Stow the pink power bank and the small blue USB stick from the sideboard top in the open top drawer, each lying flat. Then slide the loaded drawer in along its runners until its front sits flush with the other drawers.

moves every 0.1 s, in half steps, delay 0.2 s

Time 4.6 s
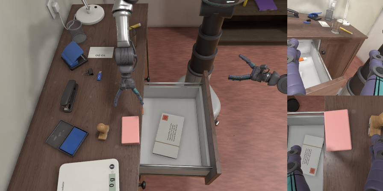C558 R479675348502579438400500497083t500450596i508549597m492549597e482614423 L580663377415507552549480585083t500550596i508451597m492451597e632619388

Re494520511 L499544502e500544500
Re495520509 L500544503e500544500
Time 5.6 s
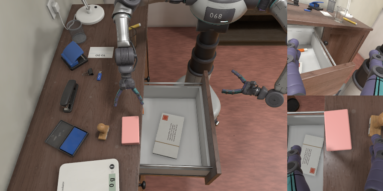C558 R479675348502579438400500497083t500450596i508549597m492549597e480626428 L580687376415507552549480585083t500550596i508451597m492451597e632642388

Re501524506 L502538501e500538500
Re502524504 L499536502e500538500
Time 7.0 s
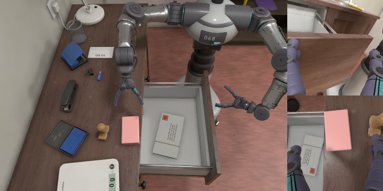C558 R480675348502579438400500496083t500450596i508549597m492549597e483644430 L580714377415507552549480585083t500550596i508451597m492451597e632670388

Re504512498 L500518500e500518500
Re503512500 L502516501e500516500
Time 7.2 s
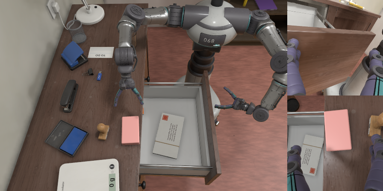C558 R479675348502579438400500497083t500450596i508549597m492549597e483646429 L580716377415507552549480585083t500550596i508451597m492451597e633672388

Re503510500 L502514501e500514500
L500512500
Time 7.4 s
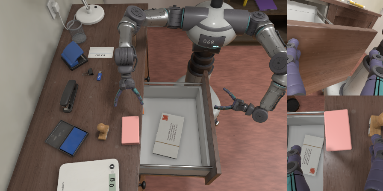C558 R480675348502579438400500497083t500450596i508549597m492549597e483647429 L580718377415507552549480585083t500550596i508451597m492451597e633674388

R499502502e503506500 L499508502e500508500
L499504502
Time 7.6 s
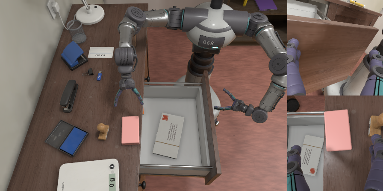C558 R480675348502579438400500497083t500450596i508549597m492549597e484648429 L580720376415507552549480585083t500550596i508451597m492451597e632675388

hold
hold
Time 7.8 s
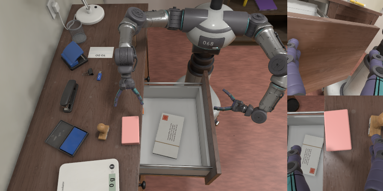C558 R479675348502579438400500497083t500450596i508549597m492549597e484649429 L580720377415507552549480585083t500550596i508451597m492451597e633675388

hold
R501512493
R501526486
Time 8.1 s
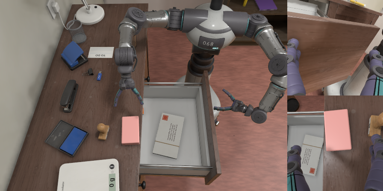C558 R479675348502579438400500497083t500450596i508549597m492549597e484649429 L580720377415507552549480585083t500550596i508451597m492451597e633675388

R499546473
R498566462
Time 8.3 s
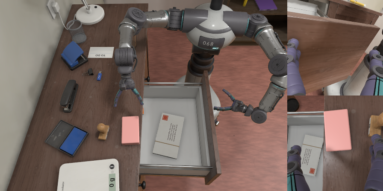C558 R479677347502579438400500497083t500450596i508549597m492549597e484650428 L580720377415507552549480585083t500550596i508451597m492451597e633675388

R498578455
R498578455
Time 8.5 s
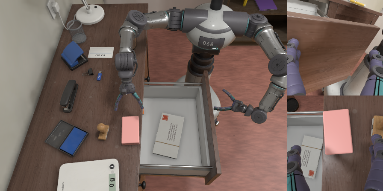C558 R479683343502579438400500497083t500450596i508549597m492549597e486654424 L580720377415507552549480585083t500550596i508451597m492451597e633675388

R498570467
R500558484t500502500i500498500m500498500
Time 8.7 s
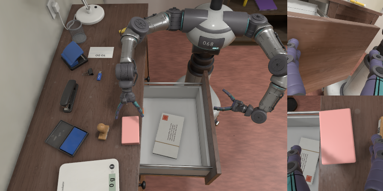C558 R479691338502579439400500496083t500450596i508549597m492549597e489659418 L580720377415507552549480585083t500550596i508451597m492451597e633675388

R499544494t500505500i500495500m500495500
R498532499
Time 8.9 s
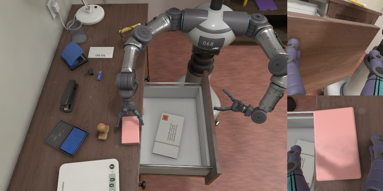C558 R479699335502579439400500496083t500450596i508549597m492549597e490663416 L580720377415507552549480585083t500550596i508451597m492451597e633675388

R500516500t500504500i500496500m500496500
R502504501t500504500i500496500m500496500
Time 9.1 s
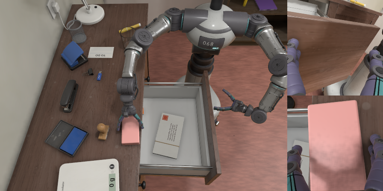C558 R479703335502579438400500497081t500453596i508545597m492545597e490665415 L580720377415507552549480585083t500550596i508451597m492451597e633675388

Ri500496500m500496500
Rt500503500i500496500m500496500
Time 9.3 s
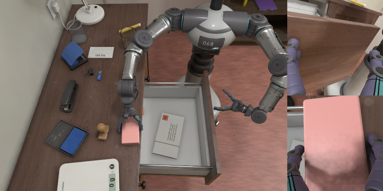C558 R479704335502579438400500496076t500456596i508543597m492543597e490666415 L580720377415507552549480585083t500550596i508451597m492451597e633675388

Rt500503500i500496500m500496500
Ri500496500m500496500
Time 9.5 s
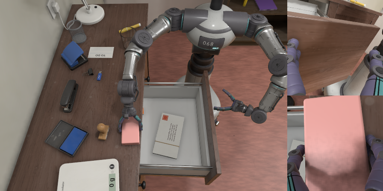C558 R479705335502579438400500497069t500459596i508540597m492540597e490666415 L580720377415507552549480585083t500550596i508451597m492451597e633675388

Rt500503500i500496500m500496500
Rt500505501
Rt500519501i500487501m500487501
Rt500531497i500477499m500477499
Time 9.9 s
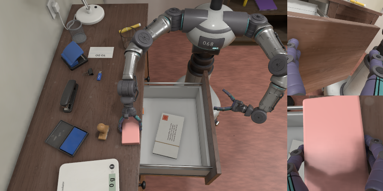C558 R479705335502579438400500497067t500460596i508538597m492538597e490666415 L580720377415507552549480585083t500550596i508451597m492451597e633675388

Rt500534495i500474498m500474498
Rt500534494i500472497m500472497
R500490503
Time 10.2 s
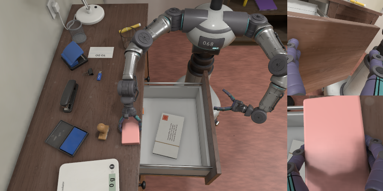C558 R479705335502579438400500496064t500462597i508537597m492538597e490666415 L580720377415507552549480585083t500550596i508451597m492451597e633675388

R502478504m500471497
R502460507500498500500
R502448507
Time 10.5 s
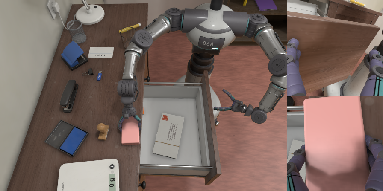C558 R479703335502579438400500497064t500463597i508538597m492538597e490664416 L580720377415507552549480585083t500550596i508451597m492451597e633675388

R502454507
R503468505
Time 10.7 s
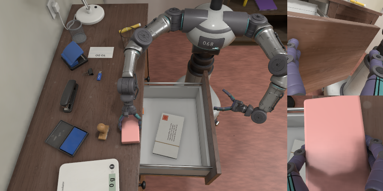C558 R479699336503579439400500496064t500463597i508538597m492538597e490662417 L580720377415507552549480585083t500550596i508451597m492451597e633675388

R502484504
R502494501
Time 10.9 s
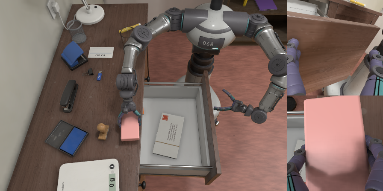C558 R479694336503579439400500496064t500463597i508537597m492538597e489660417 L580720377415507552549480585083t500550596i508451597m492451597e633675388

hold
hold
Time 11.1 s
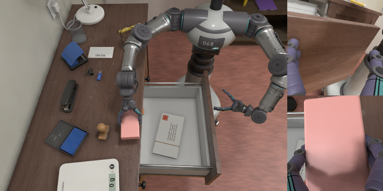C558 R480693336503579439400500496064t500463597i508537597m492538597e489660417 L580720377415507552549480585083t500550596i508451597m492451597e633675388

R513494500500506500500
R530492498500512500500
R557490497500522500500
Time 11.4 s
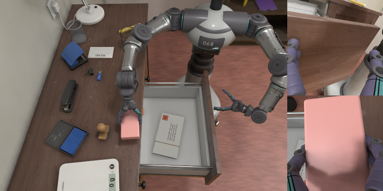C558 R480693336502579439400500496064t500463597i508538597m492538597e490659418 L580720377415507552549480585083t500550596i508451597m492451597e633675388

R579494498500530500500
R593510506500538500500e549444491
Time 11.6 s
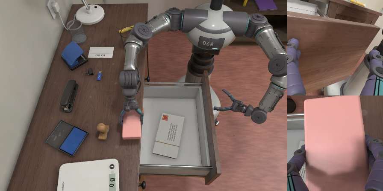C558 R484693336499579439400500502064t500463597i508538597m492538597e491656418 L580720377415507552549480585083t500550596i508451597m492451597e633675388

R598530516500542500500
R595544523500542500500
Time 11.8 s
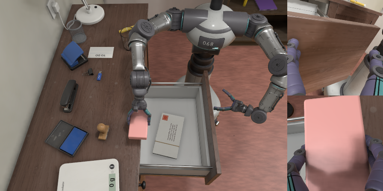C558 R493693336491579439401500514064t500463597i508538597m492538597e496650417 L580720377415507552549480585083t500550596i508451597m492451597e633675388

R587552527498542499500
R578560530498546499500
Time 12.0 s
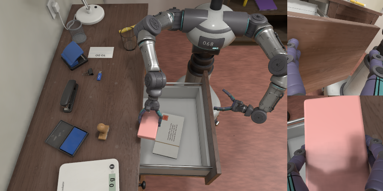C558 R504697338481579442404499530064t500463597i508538597m492538597e504645414 L580720377415507552549480585083t500550596i508451597m492451597e633675388

R572570532500548500500
R546580535500552500500
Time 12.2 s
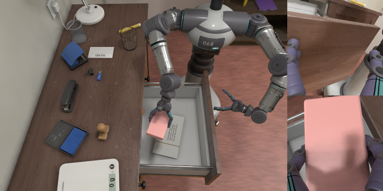C558 R513703341472579445410499544064t500463597i508538597m492538597e514644411 L580720377415507552549480585083t500550596i508451597m492451597e633675388

R517584537498556499500
R482584537498554499500
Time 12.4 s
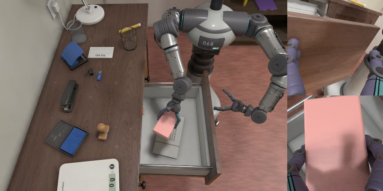C558 R520711345462579451420499560064t500463597i508538597m492538597e522647408 L580720377415507552549480585083t500550596i508451597m492451597e633675388

R458582536498548499500
R441578534500544500500
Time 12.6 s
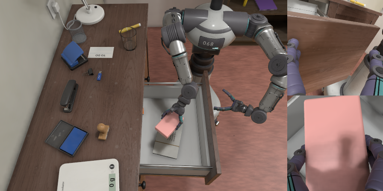C558 R520721349453579459434500575064t500463597i508538597m492538597e525653405 L580720377415507552549480585083t500550596i508451597m492451597e633675388

R434574531500542500500
R429572530500540500500
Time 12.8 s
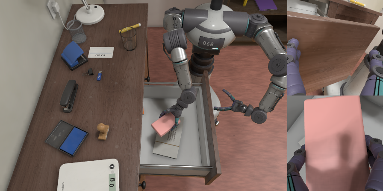C558 R514730352447579468448500585064t500463597i508538597m492538597e524659403 L580720377415507552549480585083t500550596i508451597m492451597e633675388

R429570530500540500500
R432568530500538500500
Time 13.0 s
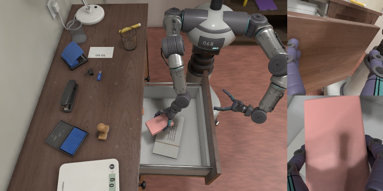C558 R507738356443579477462500593064t500463597i508538597m492538597e521665402 L580720377415507552549480585083t500550596i508451597m492451597e633675388

R439564528500534500500
R454556522500526500500
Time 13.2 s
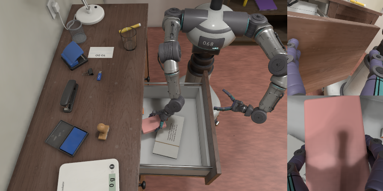C558 R499746359440579486476500597064t500463597i508538597m492538597e518673402 L580720377415507552549480585083t500550596i508451597m492451597e633675388

R471546513500518500500t500525497i500478499m500478499
R486536504t500509501i500492501m500492501
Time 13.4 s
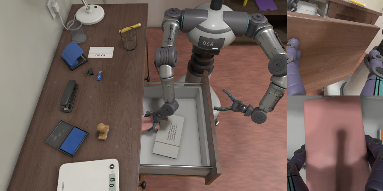C558 R492753362439579493488500599064t500463597i508538597m492538597e516680403 L580720377415507552549480585083t500550596i508451597m492451597e633675388

R496526502500502500500t500499500i500501500m500501500
R500514500
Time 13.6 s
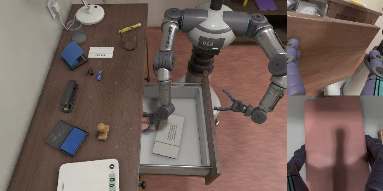C558 R490758363438579497494500600064t500462596i508538597m492538597e516685404 L580720377415507552549480585083t500550596i508451597m492451597e633675388

Ri500501500m500501500
Rt500499500
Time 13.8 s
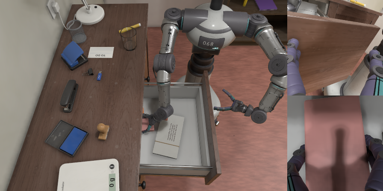C558 R489761363438579497494500600067t500461596i508539597m492539597e516687404 L580720377415507552549480585083t500550596i508451597m492451597e633675388

Rt500497500i500502500m500502500
Rt500492500i500506500m500506500
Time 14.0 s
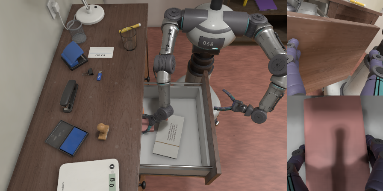C558 R490761363438579497494500600069t500460596i508540597m492540597e516688404 L580720377415507552549480585083t500550596i508451597m492451597e633675388

Ri500506500m500508500
Rt500496500i500504500m500505500
R500496500m500501500
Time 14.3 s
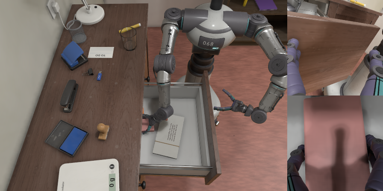C558 R490761363438579497494500600077t500455596i508544597m492544597e516688404 L580720377415507552549480585083t500550596i508451597m492451597e633675388

R500486500m500498500
R502472501
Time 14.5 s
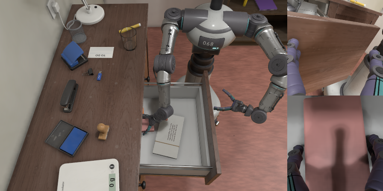C558 R490761363438579497494500600083t500453596i508546597m492548597e516687404 L580720377415507552549480585083t500550596i508451597m492451597e633675388

R511458506500496500500
R524448509500490500500e509430489
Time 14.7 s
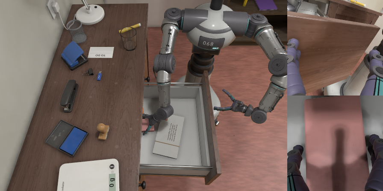C558 R490759363438579497494500600082t500453596i508546597m492546597e515684403 L580720377415507552549480585083t500550596i508451597m492451597e633675388

R548442508500480503500e526422493
R570442506501472506500t500501500i500498500m500498500e547424497
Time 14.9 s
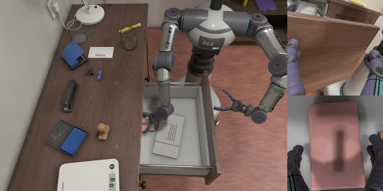C558 R491754364439579495492500600082t500453596i508546597m492545597e516676402 L580720377415507552549480585083t500550596i508451597m492451597e633675388

R581444502500466510500t500505500i500495500m500495500e558434501
R582444497499464514500t500508500i500492500m500492500
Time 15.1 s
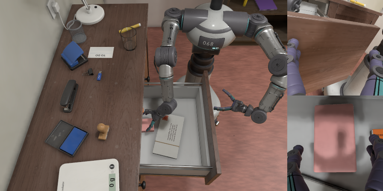C558 R497748365438578490483499599082t500453596i508546597m492545597e521668402 L580720377415507552549480585083t500550596i508451597m492451597e632675388

R579438495499460514500t500510500i500490500m500490500
R569432494500456516500t500509500i500489500m500489500e536444516
